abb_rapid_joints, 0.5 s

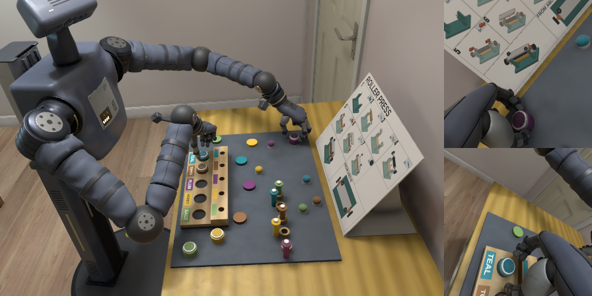R joints 50 19 -61 119 58 -80 2, 374 68 78, 1 0 -100, 17 99 0, 46, tips 15 16 124, 24 77 125, 6 78 126, -10 41 59, -22 40 54. L joints 65 40 -69 81 51 -59 34, 671 214 34, 0 0 -100, -99 16 0, 31, tips 15 -25 124, 24 -71 125, 7 -71 124, -10 -40 62, -21 -39 56. Torso joints 656. Base. Camera 679 -893 848, -19 77 -61, 98 17 -9
T_ROB_R: MoveAbsJ [50.1,18.6,-61.4,119.1,58.2,-80.4,2.4], vmax, fine, tool0;
T_ROB_R: g_MoveTo 46.4;
T_ROB_R: Set_thumb [14.7,16.3,124.4];
T_ROB_R: Set_index [23.5,77.5,125.4];
T_ROB_R: Set_middle [6.1,77.8,125.6];
T_ROB_R: Set_ring [-9.8,41.4,59.1];
T_ROB_R: Set_little [-22.0,40.3,53.7];
T_ROB_L: MoveAbsJ [65.1,39.7,-69.5,81.3,50.8,-59.1,34.3], vmax, fine, tool0;
T_ROB_L: g_MoveTo 31.1;
T_ROB_L: Set_thumb [15.2,-24.6,123.6];
T_ROB_L: Set_index [24.0,-70.6,125.0];
T_ROB_L: Set_middle [6.5,-70.9,124.4];
T_ROB_L: Set_ring [-10.0,-40.3,62.4];
T_ROB_L: Set_little [-20.7,-38.9,56.2];
Set_torso [655.7];
Set_base [0.0,0.0,0.0];

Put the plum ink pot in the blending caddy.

T_ROB_R: MoveAbsJ [49.1,33.6,-51.9,127.0,68.4,-81.3,-0.2], vmax, fine, tool0;
T_ROB_R: g_MoveTo 47.3;
T_ROB_R: Set_thumb [14.8,16.1,124.3];
T_ROB_R: Set_index [23.6,77.4,125.4];
T_ROB_R: Set_middle [6.1,77.7,125.5];
T_ROB_R: Set_ring [-9.8,40.4,64.9];
T_ROB_R: Set_little [-21.3,39.7,58.6];
T_ROB_L: MoveAbsJ [67.1,42.6,-70.1,94.8,54.1,-63.1,33.6], vmax, fine, tool0;
T_ROB_L: g_MoveTo 15.9;
T_ROB_L: Set_thumb [16.2,-41.6,119.6];
T_ROB_L: Set_index [22.9,-60.8,123.0];
T_ROB_L: Set_middle [5.4,-61.1,122.5];
T_ROB_L: Set_ring [-9.9,-40.7,58.2];
T_ROB_L: Set_little [-20.6,-39.4,52.7];
Set_torso [656.8];
